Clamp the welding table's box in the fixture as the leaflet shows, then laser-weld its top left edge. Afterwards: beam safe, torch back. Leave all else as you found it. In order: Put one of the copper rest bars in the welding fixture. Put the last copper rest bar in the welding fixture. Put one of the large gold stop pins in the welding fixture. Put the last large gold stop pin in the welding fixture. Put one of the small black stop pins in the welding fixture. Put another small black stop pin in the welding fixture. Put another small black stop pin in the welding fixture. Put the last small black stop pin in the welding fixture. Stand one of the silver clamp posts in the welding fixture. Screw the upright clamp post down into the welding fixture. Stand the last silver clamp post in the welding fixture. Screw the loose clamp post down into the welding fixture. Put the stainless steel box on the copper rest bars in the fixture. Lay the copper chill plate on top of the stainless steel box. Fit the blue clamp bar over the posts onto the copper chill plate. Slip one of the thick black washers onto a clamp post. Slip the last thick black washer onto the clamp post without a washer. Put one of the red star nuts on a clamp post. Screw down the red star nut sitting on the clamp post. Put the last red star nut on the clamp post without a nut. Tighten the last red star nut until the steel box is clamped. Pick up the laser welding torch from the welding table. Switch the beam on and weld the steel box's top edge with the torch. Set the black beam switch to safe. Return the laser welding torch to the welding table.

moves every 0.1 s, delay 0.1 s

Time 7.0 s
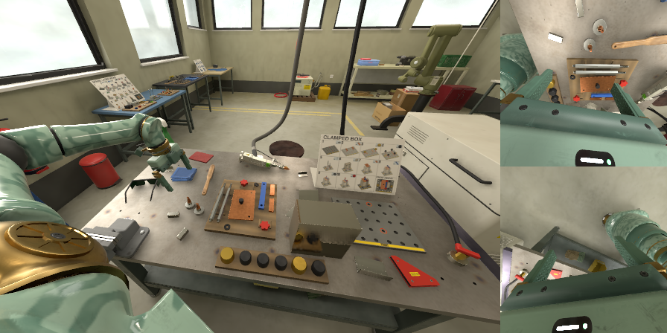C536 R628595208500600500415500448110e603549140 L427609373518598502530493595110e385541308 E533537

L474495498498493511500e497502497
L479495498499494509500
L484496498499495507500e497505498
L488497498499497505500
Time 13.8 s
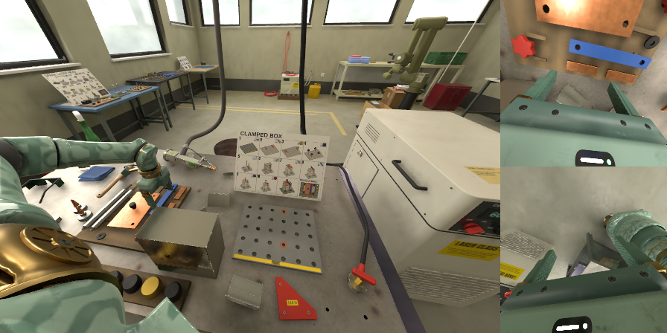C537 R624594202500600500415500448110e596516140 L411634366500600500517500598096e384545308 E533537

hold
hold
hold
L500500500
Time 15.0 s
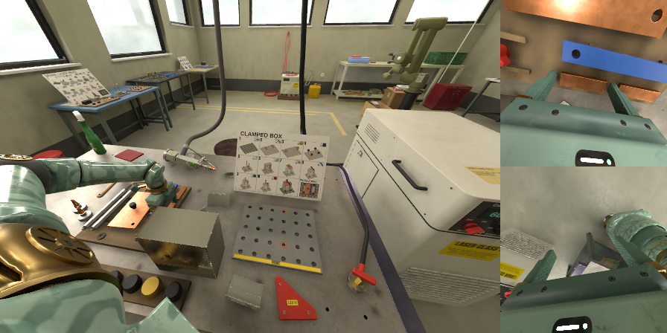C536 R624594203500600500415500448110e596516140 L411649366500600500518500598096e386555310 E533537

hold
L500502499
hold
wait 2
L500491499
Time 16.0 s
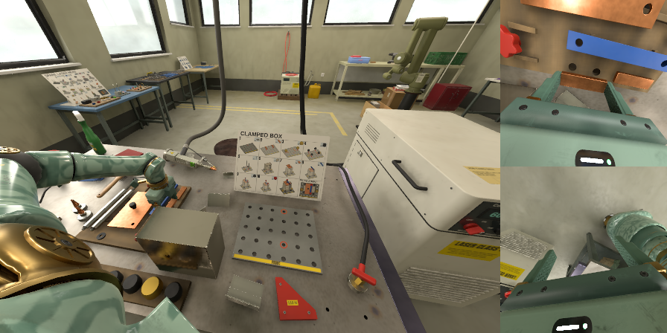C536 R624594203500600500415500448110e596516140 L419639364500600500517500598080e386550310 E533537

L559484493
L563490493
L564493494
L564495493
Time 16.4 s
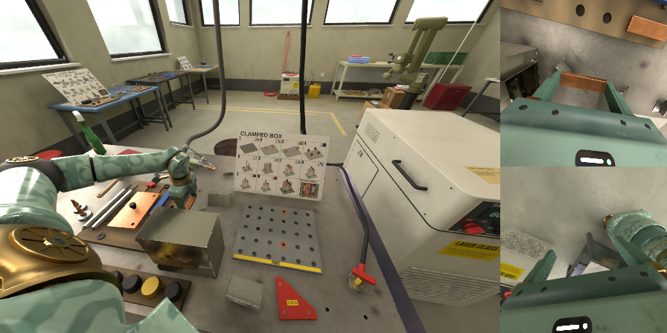C537 R624594203500600500415500448110e596516140 L444634361500600500517500598080e392562314 E533537

L564497493
L565499492
L564502491
L563505490
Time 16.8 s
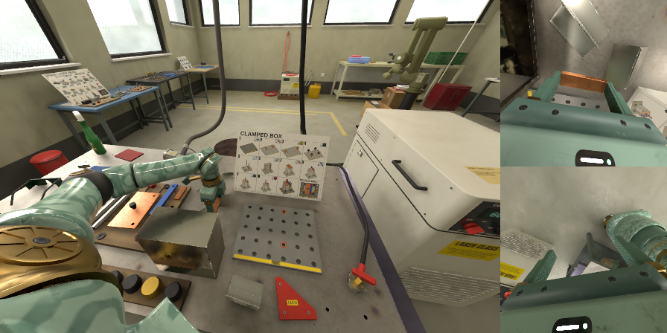C537 R624594202500600500415500448110e596516140 L471634358500600500517500598080e409575322 E533537

L562508489e547514517
L562512487e548505517
L559514488e548502515
L548515490e540503509
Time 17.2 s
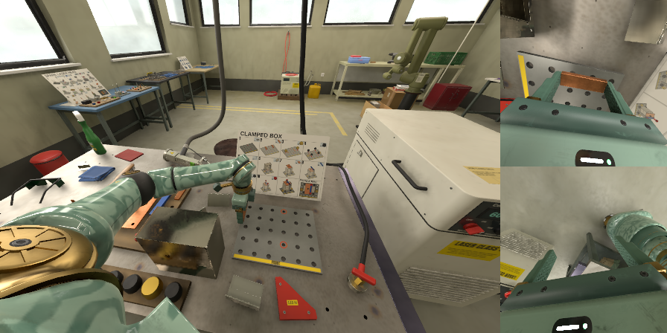C537 R624594203500600500415500448110e596516140 L497639353500600500517500598080e429579329 E533537

L535515492e531506504
L518509495e516503501
L506504498e505499501
hold
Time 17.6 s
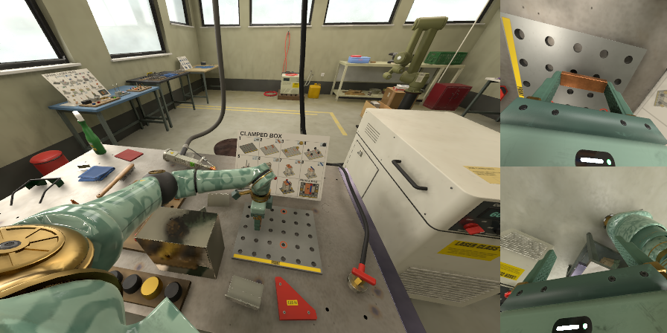C537 R624594203500600500415500448110e596516140 L507643351500600500517500598080e438580331 E533537

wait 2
L499499499
hold
L499501500
L499504501
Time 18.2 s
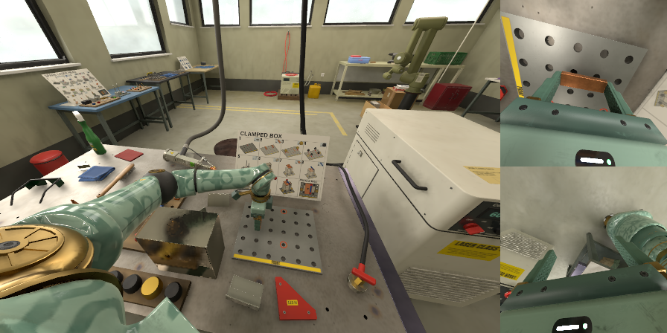C537 R624594203500600500415500448110e596516140 L507643351500600500517500598080e438580331 E533537

L499505501
L499505501
L500504501
L500504501501499500500
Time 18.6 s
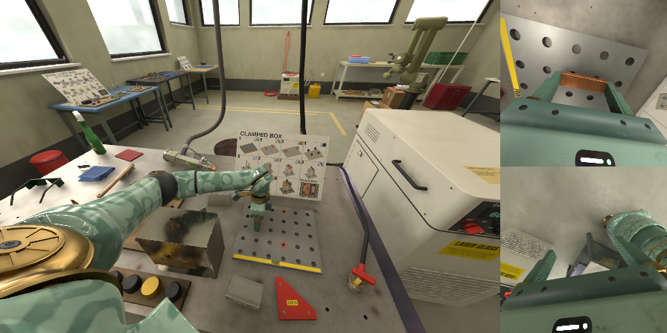C537 R624594203500600500415500448110e596516140 L506646351500600500517500598080e438581330 E533537

L500503500
L501503500
L500502500
L499502499
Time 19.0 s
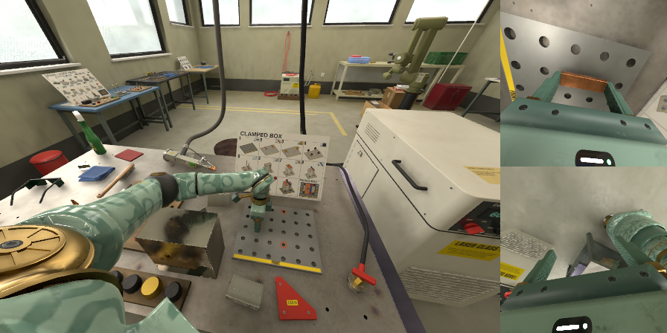C537 R624594203500600500415500448110e596516140 L507648352500600500516500599080e439582330 E533537

L499503499
L499505500
L498507500
L498506500
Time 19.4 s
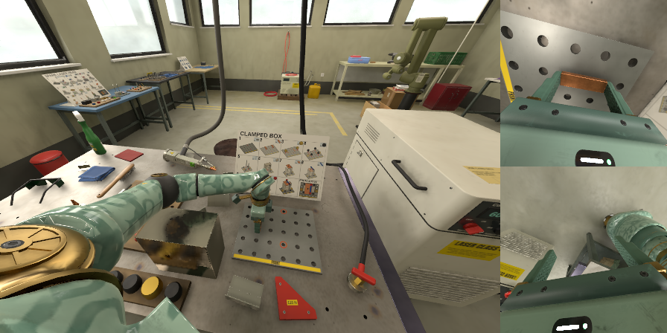C536 R624594203499600500415500448110e596516140 L507649352500600500517500599080e439583329 E533537

hold
hold
hold
L498501500500500500510
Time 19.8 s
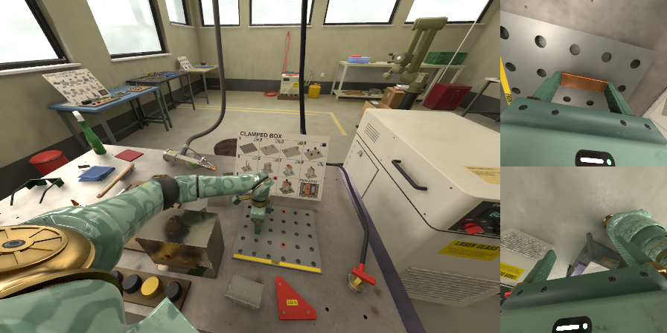C536 R624594203499600500415500448110e596516140 L507650352501600500517500599080e439583329 E533537

L498500500
hold
L500498500
L500490500
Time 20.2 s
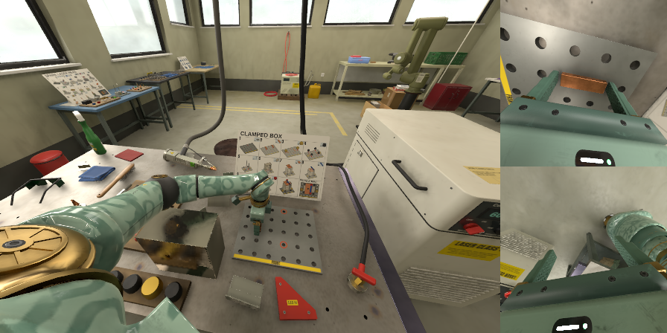C536 R624594203500600500415500448110e596516140 L507650352500600500517500599090e439583329 E533537

L497481501500500500506
L482477508
L465478515
L451481521
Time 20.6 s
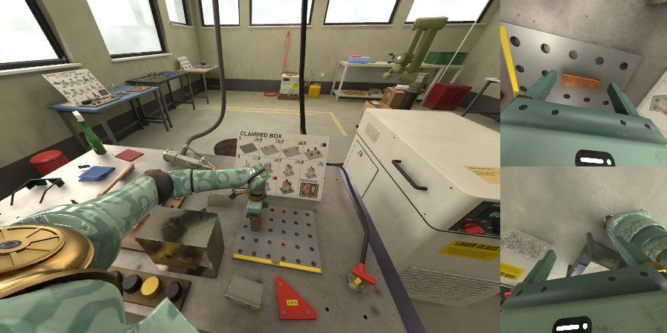C536 R624594203499600500415500448110e596516140 L499642355500600500517500599096e431578330 E533537

L444486523
L442488524
L441486524
L441485523500500501500
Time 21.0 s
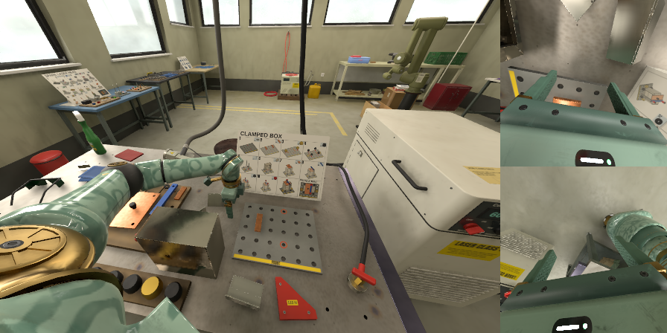C537 R624594203499600500415500448110e596516140 L476636365501600500517500599096e414570328 E533537

L441485523
L441491523
L441496524
L441502525
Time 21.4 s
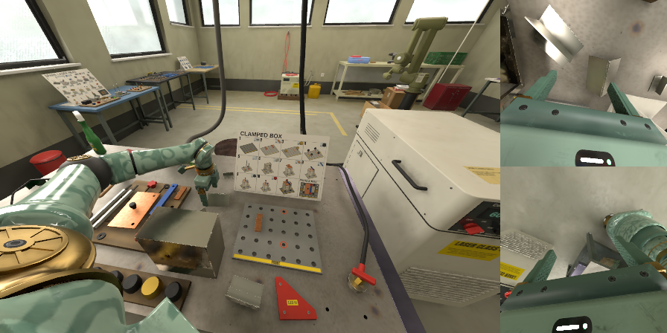C536 R624594203499600500415500448110e596516140 L450632375500600500517500599096e402563323 E533537

L442505526
L442507527
L444509526
L451510522
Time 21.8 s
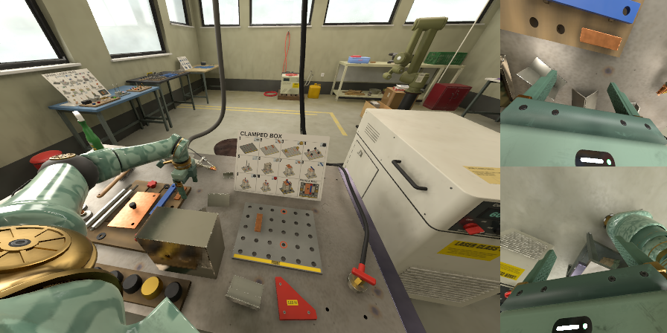C536 R624594203500600500415500448110e596516140 L426635386501600500517500599096e400562321 E533537

L461509518
L478505511
L492501505
hold
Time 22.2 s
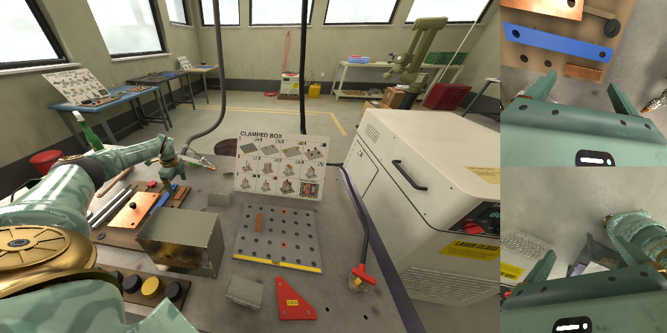C537 R624594202500600500415500448110e596516140 L415637391501600500517500599096e402563323 E533537

hold
hold
hold
L500512499
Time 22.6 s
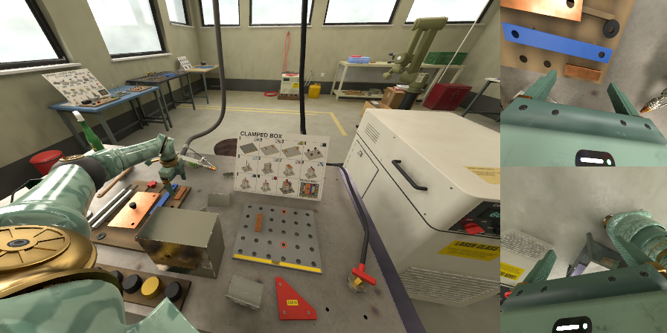C537 R624594202500600500415500448110e596516140 L415637391500600500517500599096e402563323 E533537

L500523498
L500527499500499500500
L500523500
L500514500
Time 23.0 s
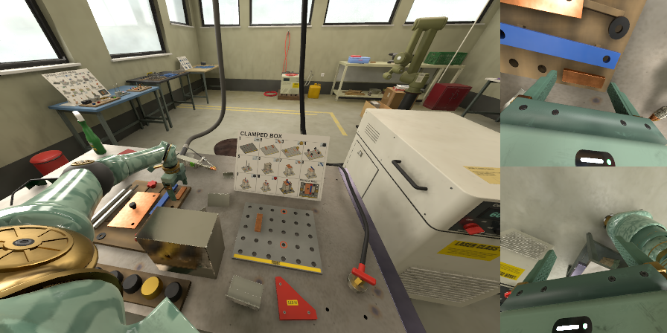C537 R624594202500600500415500448110e596516140 L415647391500600500516500599096e406568323 E533537

hold
hold
L500500500500500500464
hold
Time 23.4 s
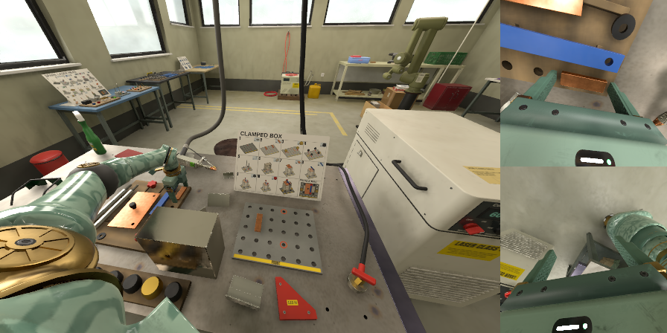C536 R624594203500600500415500448110e596516140 L415649391500600500516500599082e407569324 E533537

hold
hold
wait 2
L500489499
L503477498
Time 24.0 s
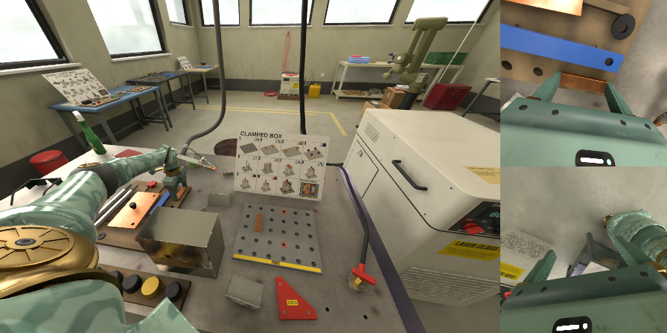C537 R624594202500600500415500448110e596516139 L416648391500600500516500599080e406568323 E533537

L517470493500500500500
L534470485
L547475480
L555480477
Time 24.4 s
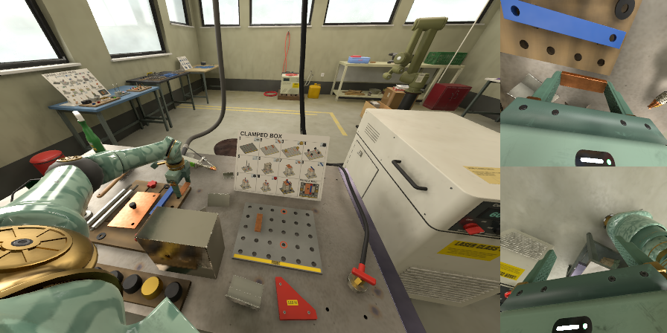C536 R624594203500600500415500448110e596516140 L428636386499600501516499599080e400562321 E533537

L559484476
L559485476
L560487476
L560489477
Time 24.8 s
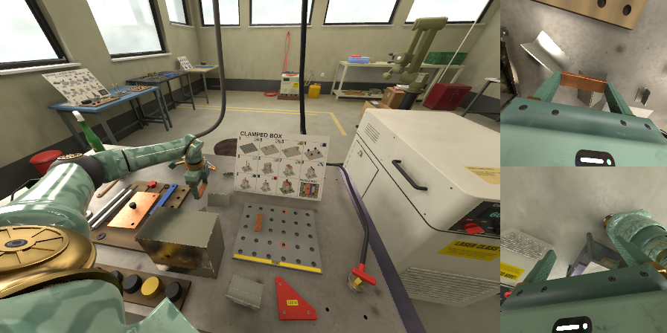C537 R624594203500600500415500448110e596516140 L452630376500600500516500599080e404563324 E533537

L560492478
L562494479e531508515
L561498480
L561502480
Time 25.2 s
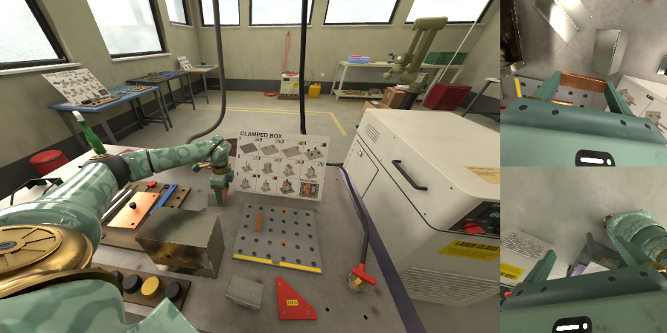C537 R624594202500600500415500448110e596516140 L478628367499600500516500599080e417567330 E533537

L560505480
L561508480
L561510481
L560512480
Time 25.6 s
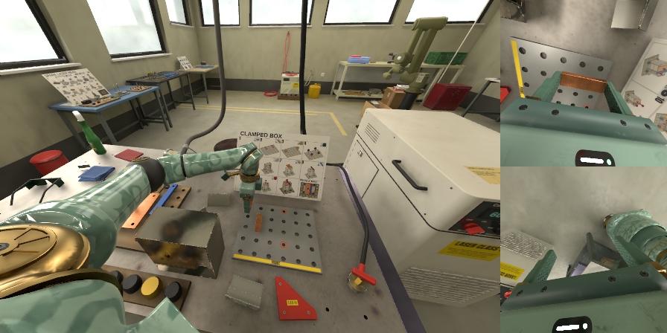C537 R624594202500600500415500448110e596516140 L504631359499600500516501599080e437573333 E533537

L559514480e551506500
L558516481e553503497
L558518481e555502493
L555518481e554504488
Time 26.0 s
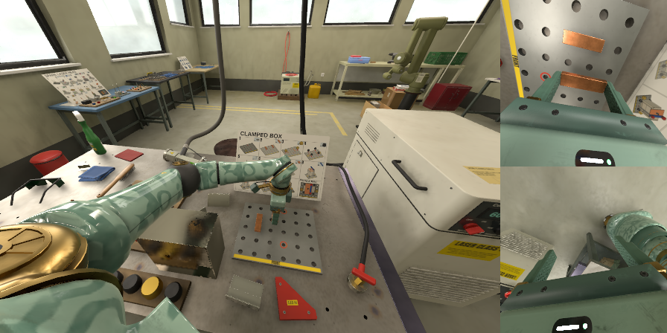C537 R624594203500600500415500448110e596516140 L529639351499600499516501599080e460575332 E533537

L546518484501501499500
L535516488
L518510494
L505504499
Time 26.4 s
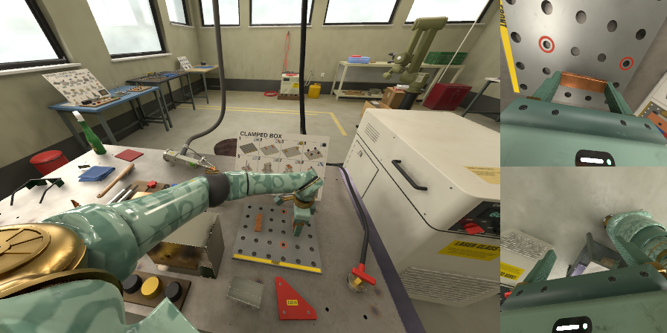C536 R624594203500600500415500448110e596516140 L544645345499600500517500599080e475577326 E533537

hold
hold
hold
hold
L500500500
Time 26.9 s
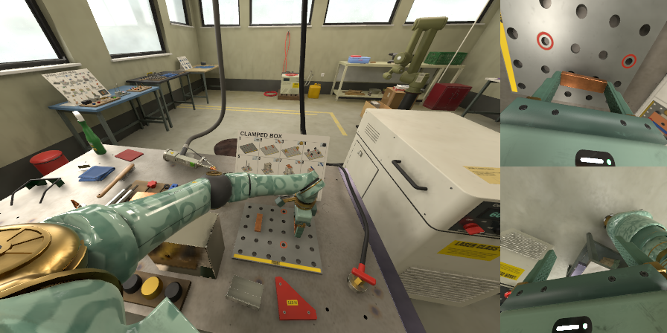C537 R624594203500600500415500448110e596516140 L544646346500600500517500599080e475578326 E533537

L500503500
L500504499
L500504500
L500503500
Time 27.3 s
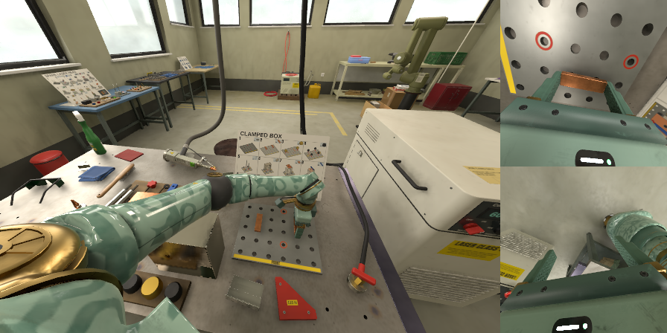C537 R624594203500600500415500448110e596516140 L544648345500600500517500599080e476579325 E533537

L500502500
L500502500
L500502500
L499503500
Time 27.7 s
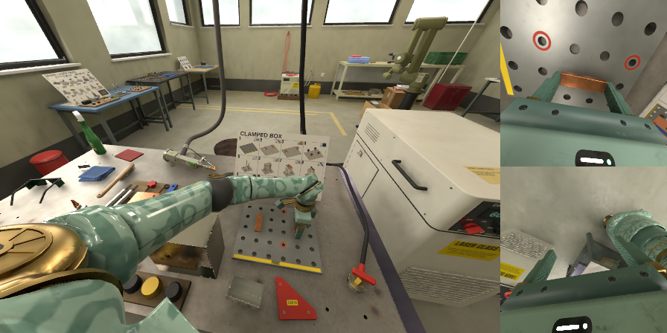C536 R624594203500600500415500448110e596516140 L544649346500600500517500599080e476579325 E533537

L499504499
L500505499
L500504500
L500503500
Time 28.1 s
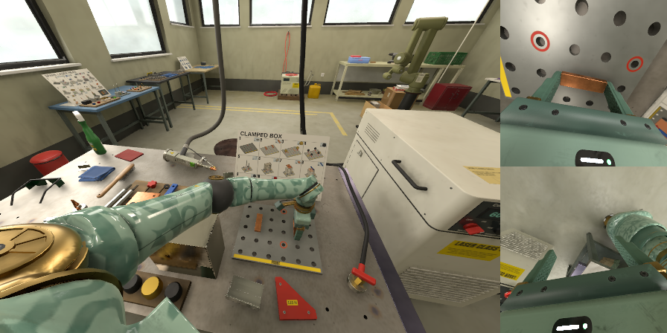C536 R624594203500600500415500448110e596516140 L544651346500600500517500599080e477580324 E533537

hold
hold
L499503500500499500510
hold
L500502499
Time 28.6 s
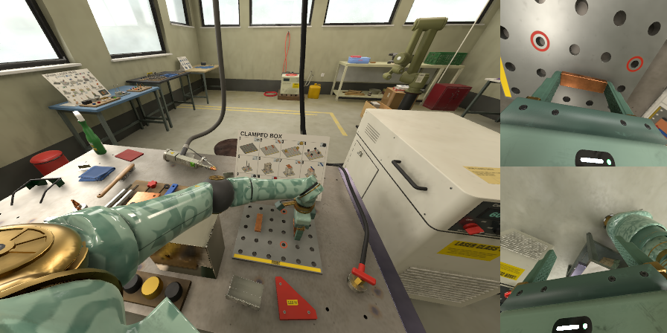C536 R624594203500600500415500448110e596516140 L544651346500600500516500599090e477580324 E533537

L500500499
L500492499
L497482500500500500482
L482471503
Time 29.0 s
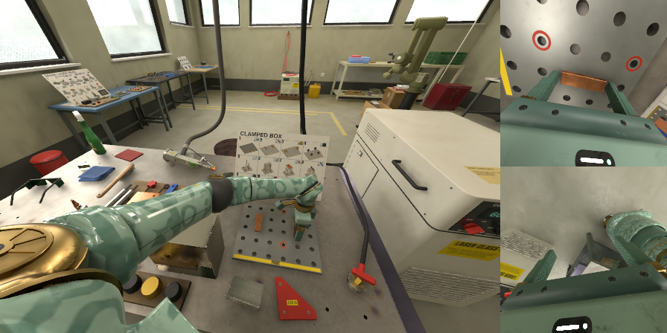C537 R624594203499600500415500448110e596516140 L544647345500600500516500599090e475579326 E533537

L465466506
L449469508
L440475509
L436480508
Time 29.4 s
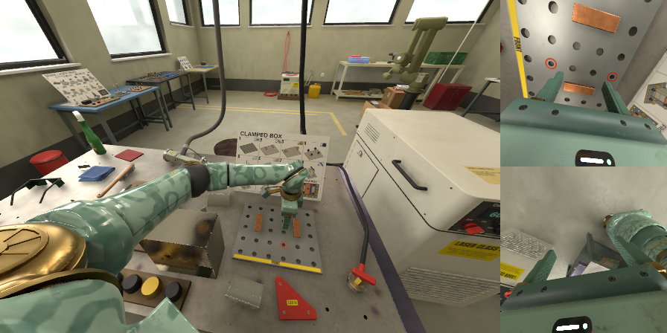C537 R624594203499600500415500448110e596516140 L525635349501600501516499599072e454573334 E533537

L435483508499501501500e438483505
L434486508
L433488508
L432490508
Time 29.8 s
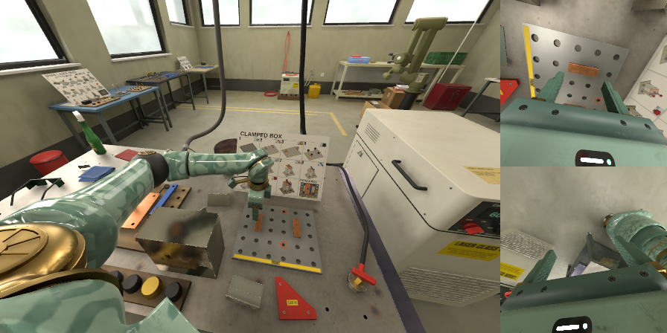C536 R624594203499600500415500448110e596516140 L498628352501600501517499599072e428566334 E533537

L433491508
L433493507
L432494507
L431495507
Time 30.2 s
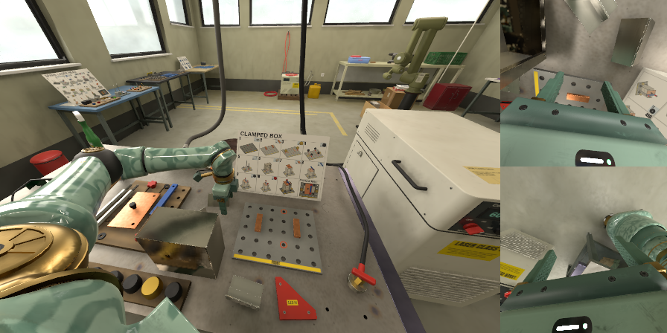C537 R624594203499600500415500448110e596516140 L470625356500600500517499599072e405559325 E533537

L432495506
L432497502
L433498498
L433499492
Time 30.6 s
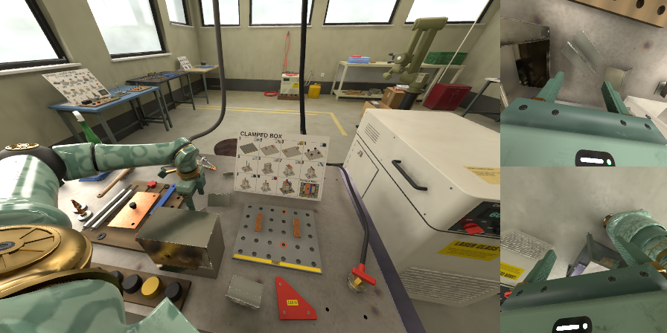C537 R624594203499600500415500448110e596516140 L441624357500600500517500599072e388549312 E533537

L433500487
L435501482e477474463
L437503478e481476463
L440504473e484477462
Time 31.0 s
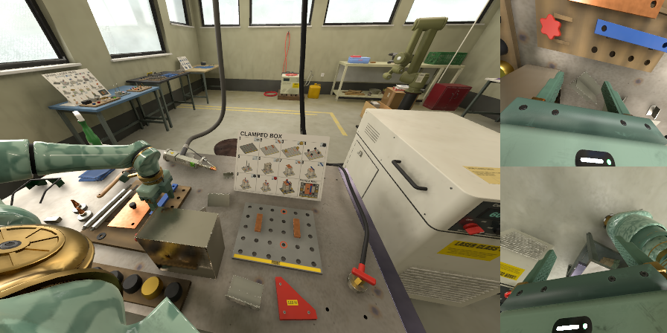C536 R624594202499600500415500448110e596516140 L414624350500600500517500599072e377538296 E533537

L441505468e487477462
L444506464e490480463
L446507461e492482463
L448508458e494486463
